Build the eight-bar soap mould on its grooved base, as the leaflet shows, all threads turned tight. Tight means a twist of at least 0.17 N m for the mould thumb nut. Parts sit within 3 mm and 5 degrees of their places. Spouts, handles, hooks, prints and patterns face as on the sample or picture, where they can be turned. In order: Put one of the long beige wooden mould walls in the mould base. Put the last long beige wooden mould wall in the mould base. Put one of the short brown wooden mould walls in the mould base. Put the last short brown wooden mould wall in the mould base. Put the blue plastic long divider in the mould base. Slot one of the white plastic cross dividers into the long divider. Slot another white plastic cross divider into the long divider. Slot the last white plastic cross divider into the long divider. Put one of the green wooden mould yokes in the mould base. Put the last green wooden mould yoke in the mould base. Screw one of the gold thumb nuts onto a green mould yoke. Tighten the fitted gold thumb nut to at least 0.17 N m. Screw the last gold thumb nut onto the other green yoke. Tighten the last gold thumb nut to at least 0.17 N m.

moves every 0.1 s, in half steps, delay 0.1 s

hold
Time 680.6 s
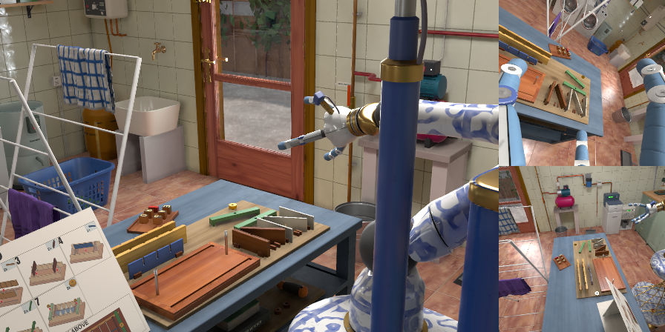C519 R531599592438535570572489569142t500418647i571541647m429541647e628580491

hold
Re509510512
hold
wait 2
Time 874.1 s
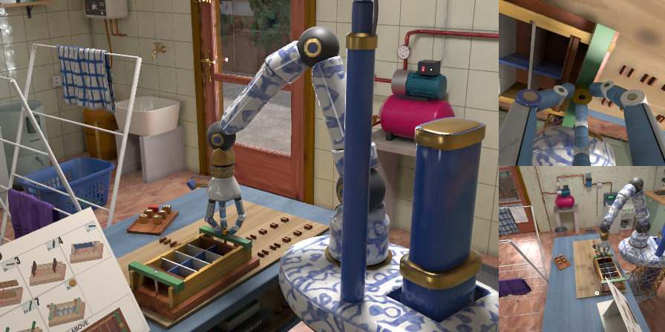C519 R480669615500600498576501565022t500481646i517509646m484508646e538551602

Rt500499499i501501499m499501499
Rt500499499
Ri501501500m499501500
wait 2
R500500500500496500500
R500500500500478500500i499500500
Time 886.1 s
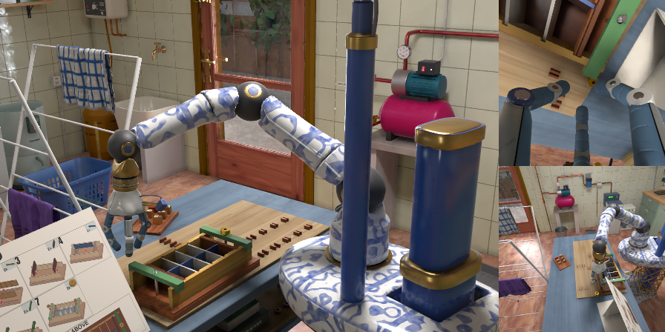C519 R420665581495600495434493426037t500474646i523513647m477513646e499585616

R456544476502474505500
R472552484502484505500
R485552494
R495546497
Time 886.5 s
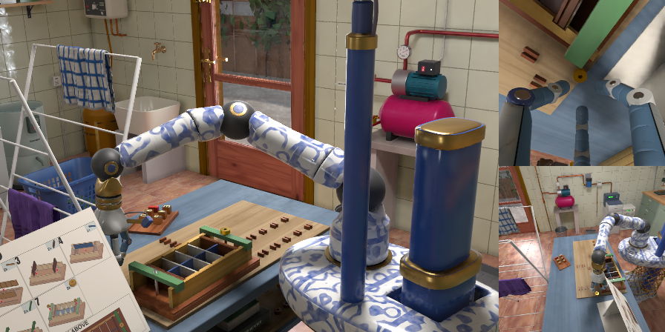C519 R412675577493600495447492416037t500474646i523513647m477513646e490595611

R500532500
R502520501
R502510501
hold
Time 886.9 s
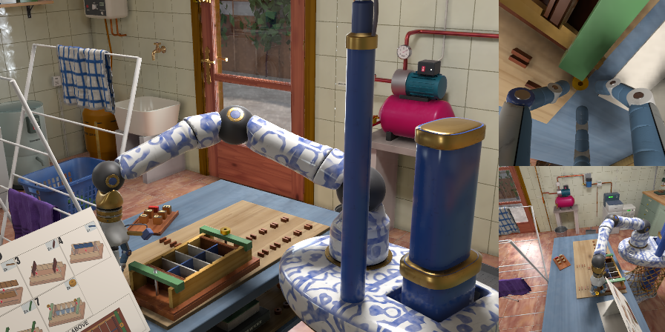C519 R412681577493600495447492416037t500474646i523513647m477513646e489598611

hold
R500498500
hold
R500504500500498500500
R500512500
R499520502500498500500
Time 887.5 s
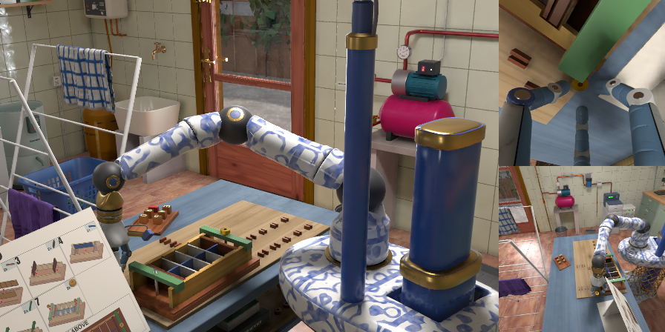C519 R412681577493600495447492415037t500474646i523513647m477513646e489598611

R499524502e496518507
R499526502
R500524500t500502500i498499500m502499500
R500518500t500505500i496497500m504498500
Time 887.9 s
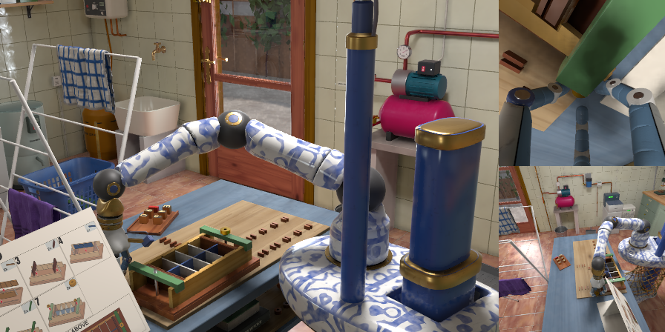C519 R412686577493600495448492415037t500474646i523513647m477513646e488601612

R502512501
Rt500505500i496497500m504497500
Rt500504500i496498500m504497500
Rt500502499i497499499m502498499
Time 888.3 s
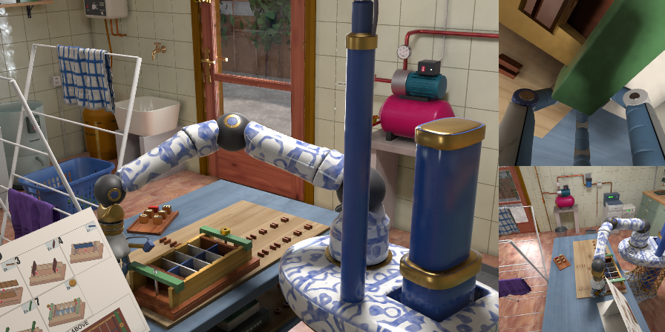C519 R412689577493600495448492415028t500478646i519511647m481511646e487602612

Rt500506498i491496497m508496497
Rt500511495i486492493m513493493
Rt500513495i484491492m516491492
Rt500511495i485491491m515492492
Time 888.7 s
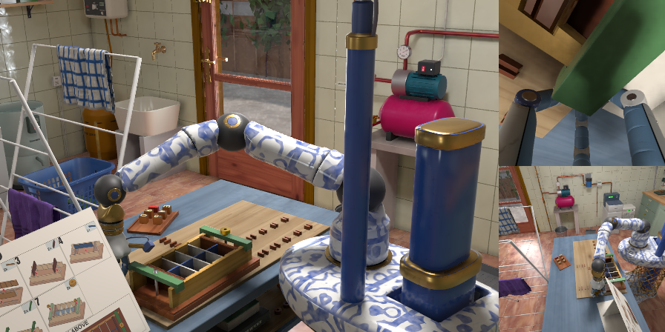C519 R412689577493600495448492415021t500482646i516510646m484509646e487602612

R500494500
R500486500m514493493
R500476500
R500472500
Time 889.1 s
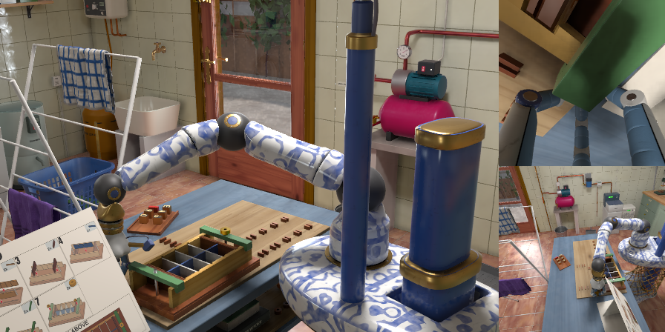C519 R412688577493600495448492415020t500482646i516509646m484509645e488602612

R500474500
R500480500
hold
hold
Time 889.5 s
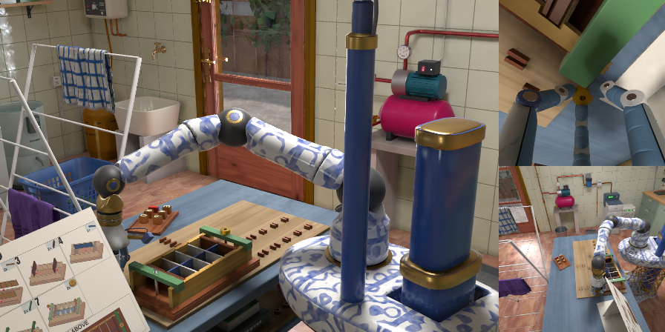C519 R411683577493600495448492415020t500482646i516509646m484509645e488599611

hold
R502494501500496500500
R503486502500494500500
R504474505500490500500
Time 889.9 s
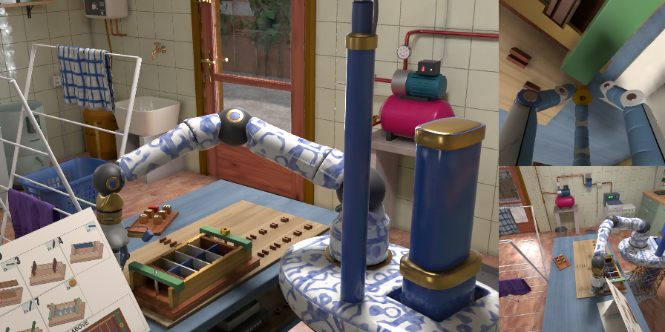C519 R412682577493600495450492414020t500482646i516509646m484509645e489599611

R505462507500484500500
R507450508502478501500
R509444508502472501500
R513444505502462501500
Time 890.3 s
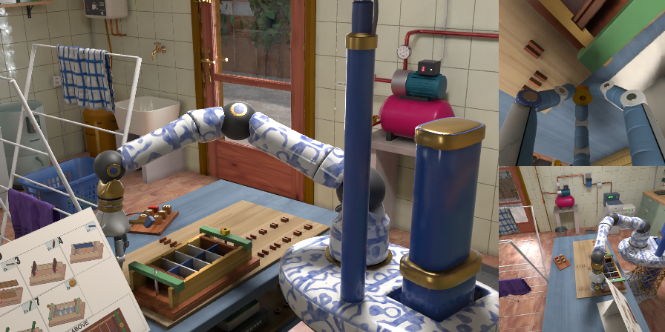C519 R413674578493600495461493408020t500482646i516509646m484509645e491596612

R518452505503454502500e516484516
R522464501503444502500i485490492m514494493
R528476495504436500500
R530486492506428501500
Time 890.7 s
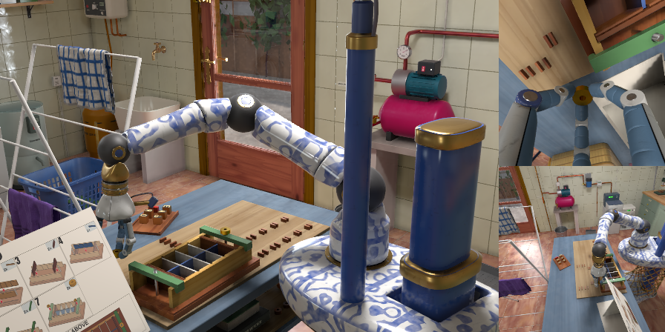C519 R417664579493600495496494400020t500482646i516509646m485509645e494592615

R533492491506422501500
R534494489504420500500e511504522
R535496487504418500500
R535496487504418500500
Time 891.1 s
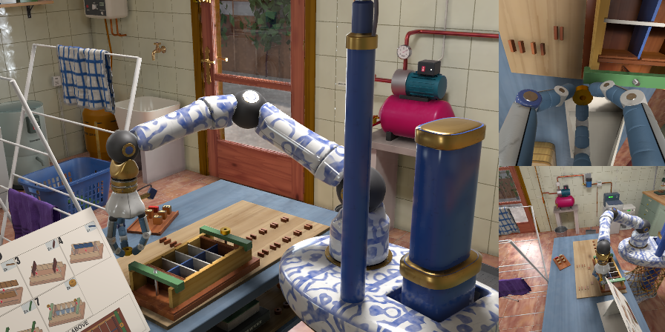C519 R424663577495600496550499413020t500482646i517509646m485509645e497590619

R534496485504418500500
R530498483504418500500
R529500482503420499500e500512512
R528498479503420499500e499514511
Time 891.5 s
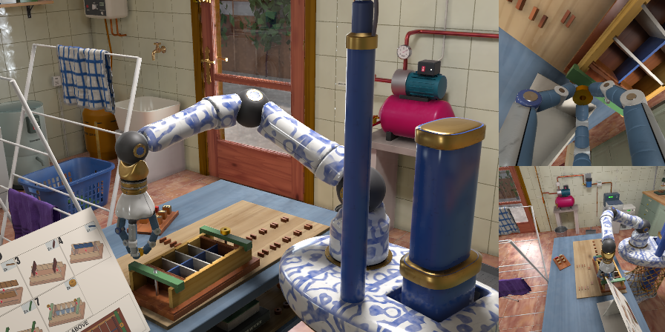C519 R431663574497600497590502456020t500482646i517509646m485509645e499590622

R528498479503418499500e498514508
R527500476504418497500e495512504
R526502478503422499500e495512504
R522504480501430498500e495512504
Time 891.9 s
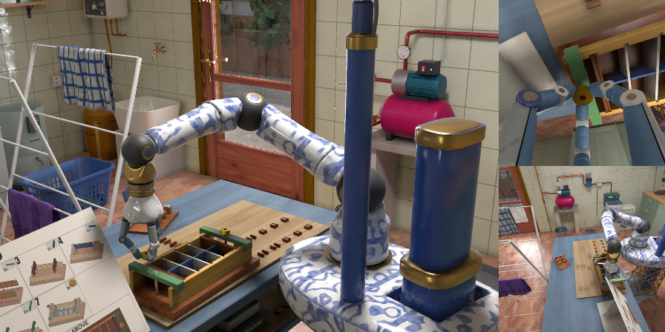C519 R436662569499600499599501514020t500482646i517509646m485509645e499593624

R520508484501438498500e495514504
R517508486501452498500e495512502
R512510491501466498500
R506510494500480500500
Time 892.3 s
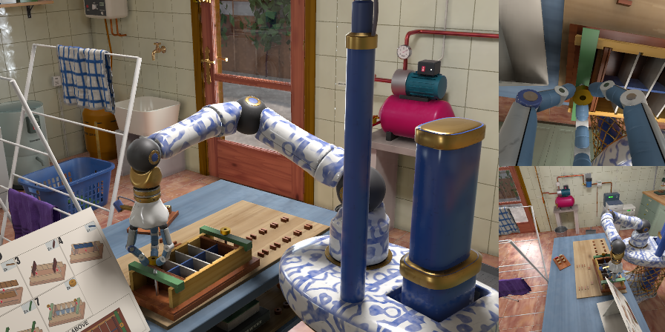C519 R440664566500600500585500552020t500482646i517509646m485509645e498596625

R502508497
R503504499500498500500
R502500501
hold
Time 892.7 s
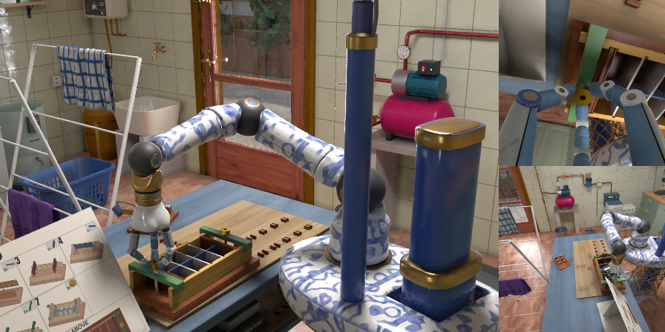C519 R441666565500600500582500558020t500482646i517509646m485509645e497597625

hold
R500500500
R500504500i484491491m513493493
R499506502498500499500
R500506500
R500506500
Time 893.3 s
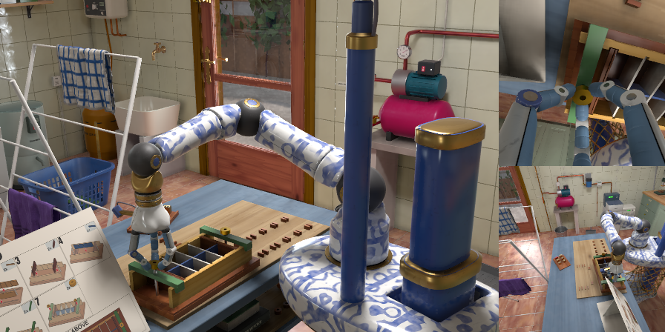C519 R441666566501600499582500558020t500482646i517509646m485509645e497597625

R500506500
R500506500
R502504501
R500502500
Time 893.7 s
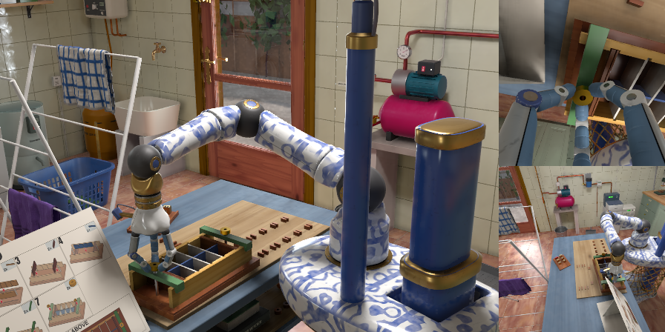C519 R441668566501600499582500558020t500482646i516509646m485509645e497598625

hold
hold
R500500500500522500500
R500500500500548500500
R500500500500576500500e504484493
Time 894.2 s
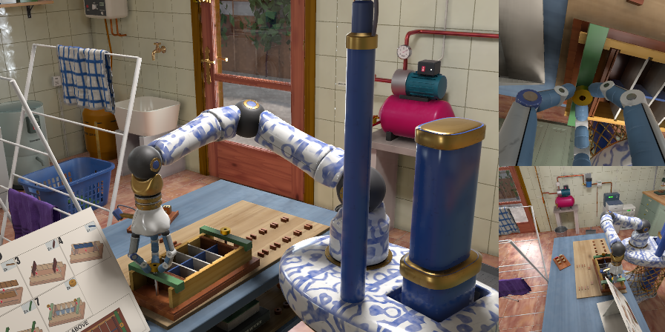C519 R441668565501600499585500553020t500482646i516509646m484509645e497597625

R500500500501596498500
R500500500501606498500e505474487
R500500500503610499500
R500498500501610498500e508472486
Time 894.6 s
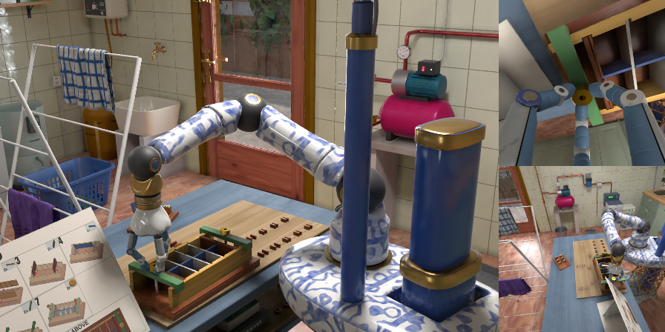C519 R441668565501600499600499492020t500482646i516509646m485509645e498593623

R500498500501610498500
R499498502501610498500t500512494m512494494
R500498500501610498500e508472482
R500498500501608498500
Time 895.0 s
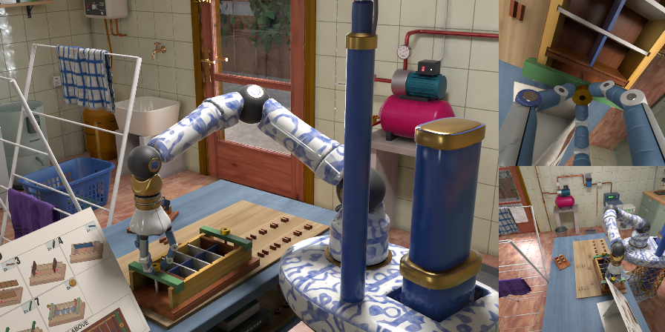C519 R441668566501600499564499423020t500482646i516509646m485509645e500586619

R500498500501608498500
R500498500501610498500e509470475
R500498500501610498500
R500498500501610498500
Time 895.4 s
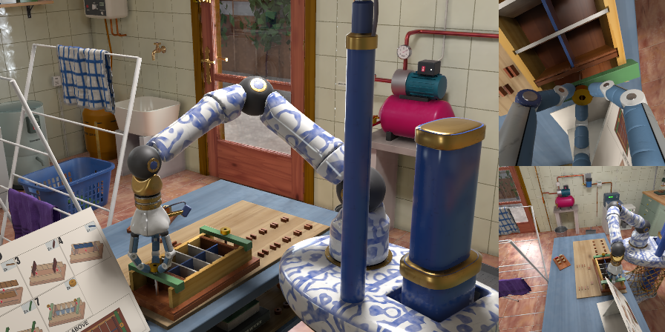C519 R441668566501600498491499400020t500482646i516509646m485508645e501580614

R501498498503608499500e507476474
R501498498501610498500
R501498498501610498500
R501498498501608498500
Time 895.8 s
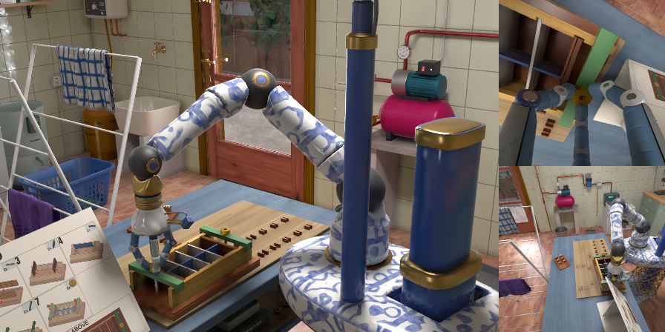C519 R441668566501600499422500437020t500482646i516509646m484508645e503575609

R499498497501608498500
R498498499501610498500
R498500499501610498500e506484473
R500500500501610498500
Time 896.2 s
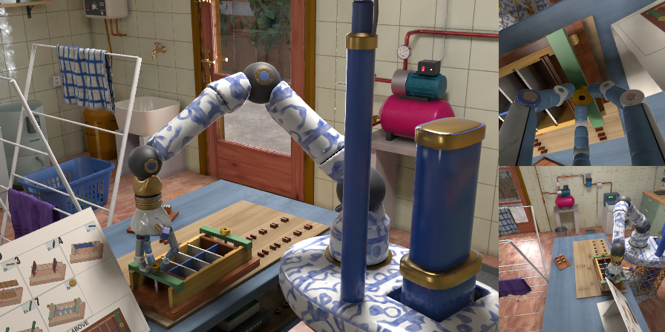C519 R441668566501600499401501511020t500482646i516509646m484508645e505570602

R500498500500610500500
R501498498501610498500
R498498499501606498500
R498498499501586498500e503494479
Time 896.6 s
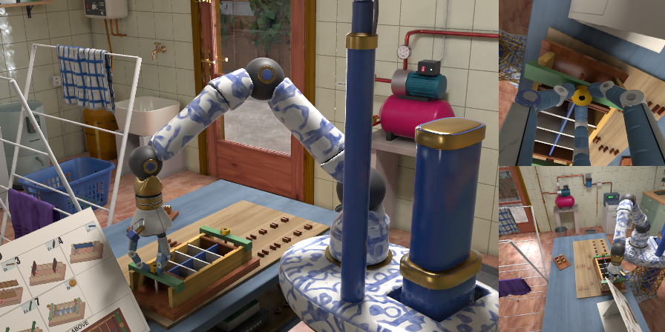C519 R441668566501600499438501579020t500482646i516509646m484508645e506567595

R500498500502564501500
R500498500500534500500i486490492m514495494
R500498500500512500500
hold
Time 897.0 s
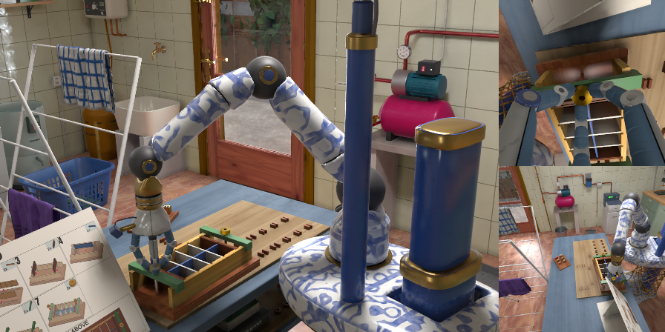C519 R441668566500600499482501598020t500482646i516509646m484508645e507566591

hold
Rt500509496i489493494m510496496
Rt500503499i496498499m503499499
Rt500499500i501500500m499500500
Rt500499500i501500500m499501500
Rt500498500i502501500m499501500
Rm499501500
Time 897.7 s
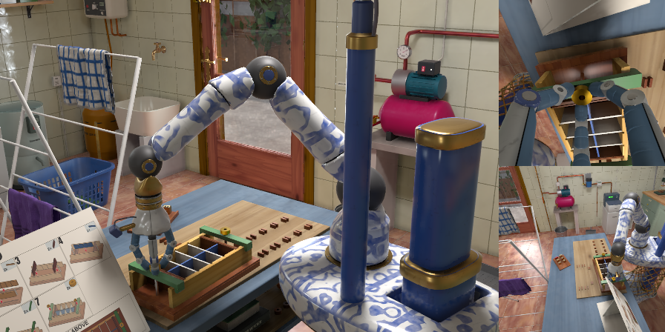C519 R441668566500600499482501598025t500480646i518510646m482509646e507566591

Rt500498499
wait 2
R500500500
Rt500500501i501501500m499501500
Rt500499501
R500500500503496499500m499501500
R500500500503478499500i501501500m499501500
R500500500500456500500
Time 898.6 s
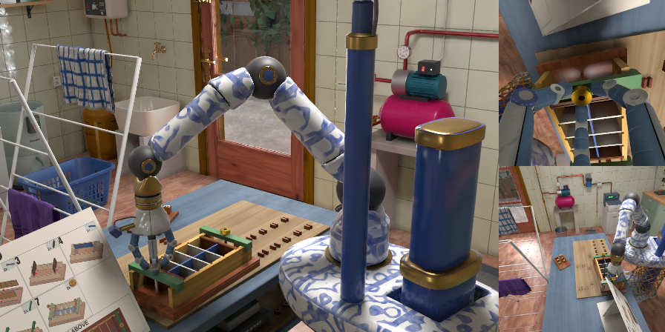C519 R441668566501600500481500598029t500477646i520511646m481511646e507566591

R502500501500426500500t500499500
R502498501500404500500e494512531
R500498500498394499500
R500500500498390499500
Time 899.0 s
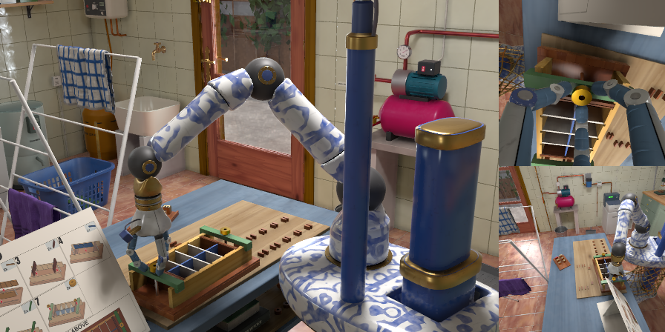C519 R441668566501600501437500578031t500476646i520511646m480511646e506567595

R500500500498390499500
R498500499498390499500
R500498500498392499500
R500500500497392501500e492522535
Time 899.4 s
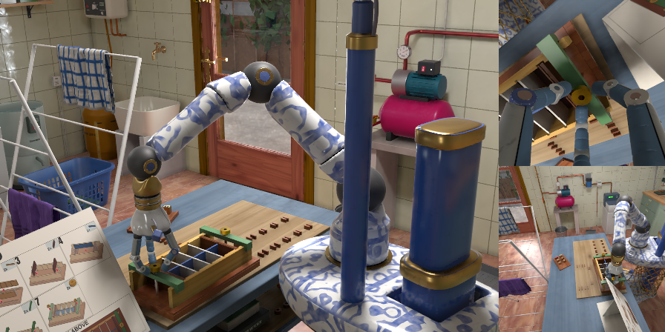C519 R441668566501600500400501510031t500476646i520511646m480511646e504570601

R501500498497390501500
R500500500498390499500
R500498500498392499500
R500500500498392499500e490528531
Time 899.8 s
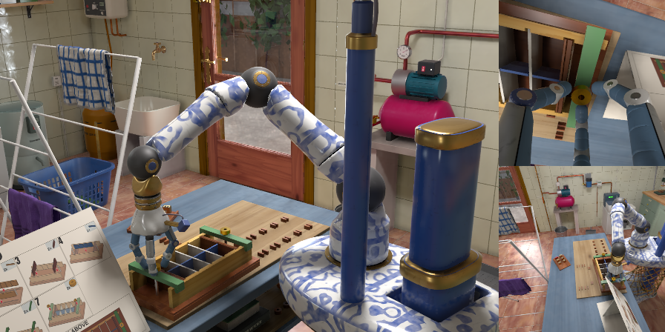C519 R441668566501600500423501436031t500476646i520511646m480511646e503575608

R502500501500390500500
R500500500499390502500
R500500500497390501500e492530527
R500500500498392499500
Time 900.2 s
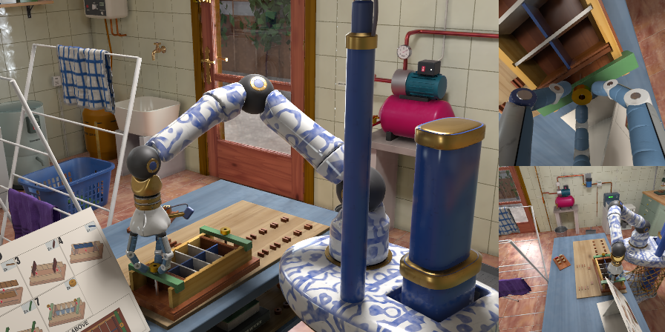C519 R441668566501600500491500400031t500476646i520511646m480511646e501580614

R500500500500392500500
R501500498500390500500e490532522
R502500501498390499500
R499500502498390499500
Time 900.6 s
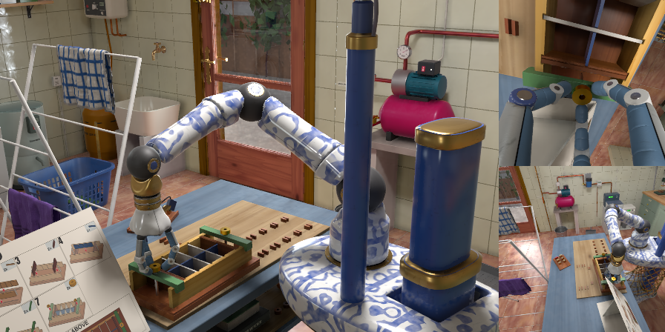C519 R441668565501600501565500424031t500476646i520511646m480511646e499587618

R500500500497390501500
R501500498497392501500e493530517
R502500501499392502500
R502500501500394500500t500502500i498499500m501499500e492532514
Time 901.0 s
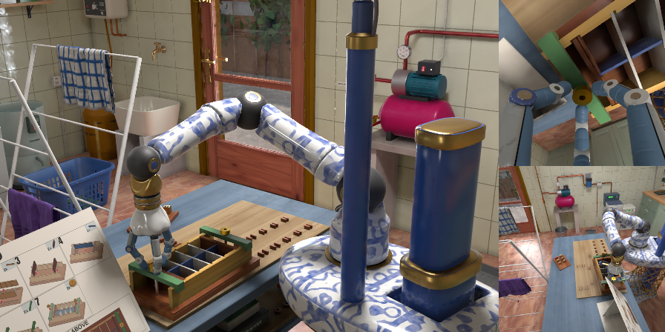C519 R441668566501600500600499492031t500476646i520511646m480511646e498593622

R500500500500412500500t500504500i496498500m503498500
R500500500498436499500t500504500
R500500500498464499500t500504500i496498500m503498500
Rt500501500i499499500m501500500
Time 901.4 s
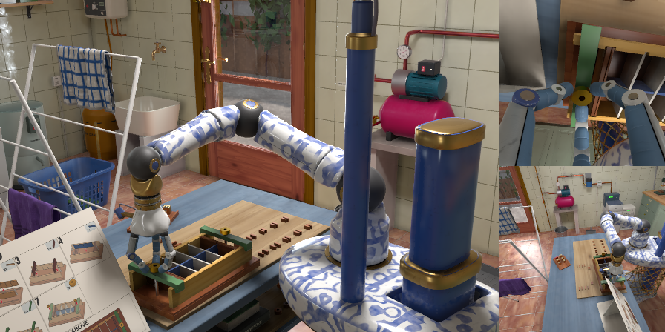C519 R441668566501600501585499553026t500479646i518510647m482510646e496598624

Rt500505498i493496496m506497497
Rt500508496i488493493m512494494
Rt500509496i487492493m513493494
Rm512493494
R501498498500504500500t500508496
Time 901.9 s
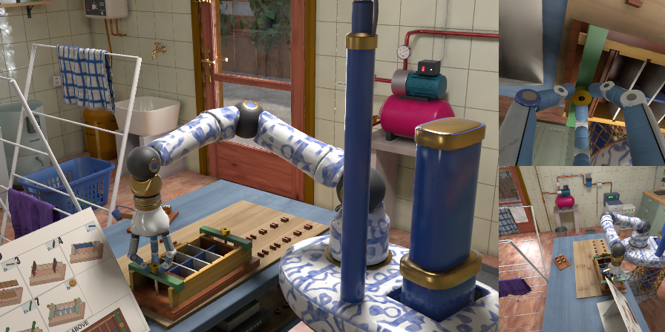C519 R441668566501600500582499558021t500482646i516509646m484509645e496598624

R501498498502522501500
R501498498502546501500
R500498500502574501500e506482494
R500498500500596500500t500509496i486493493m512493494
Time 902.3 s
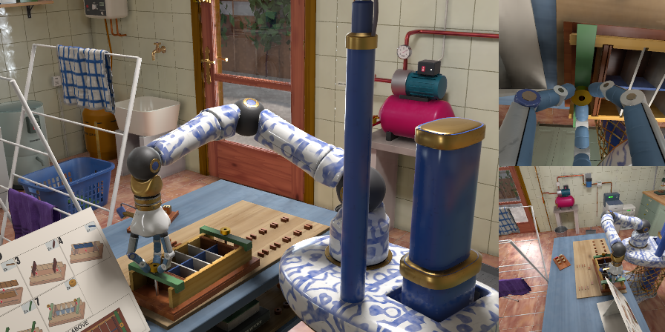C519 R441668566501600501593499538021t500482645i516509646m484509645e497596624

R500498500500608500500t500510495i484492491m514491492
R500498500502610501500t500512494i482491490m515490491e508472486
R500498500503610499500
R500496500503610499500
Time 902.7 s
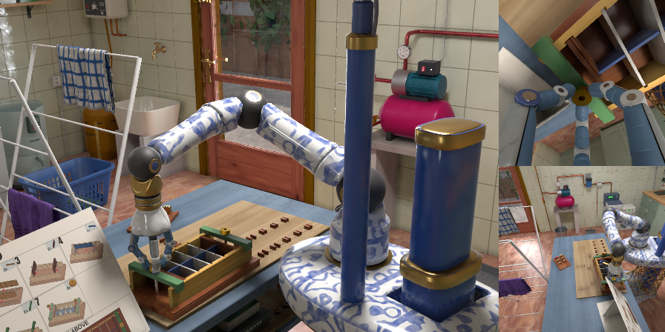C519 R441668566501600500593499463020t500482645i516509646m484509645e498591621

R498496499502610501500m516490491e508470482
R498498499502610501500
R500496500502608501500
R498496499502610501500e507472479
